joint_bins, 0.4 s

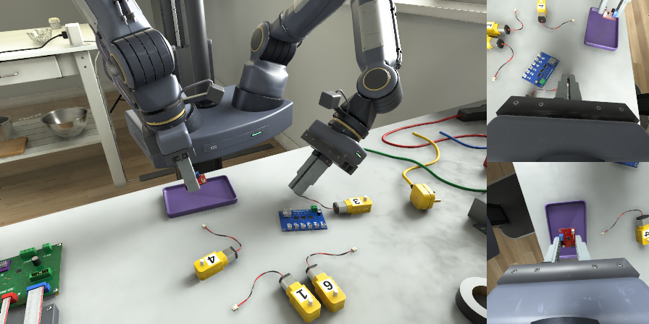R joints 4 16 -2 115 -13 46 107, 401 -231 47, 4 17 -98, 97 -24 0, 29. L joints -8 52 7 87 31 44 74, 505 -65 24, -7 -72 -69, -99 10 0, 3. Torso joints 415. Camera 867 -389 381, -73 42 -53, 52 85 -4

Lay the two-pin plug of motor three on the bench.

127 128 127 127 126 130 129 0 128 128 128 128 128 128 128 49 128
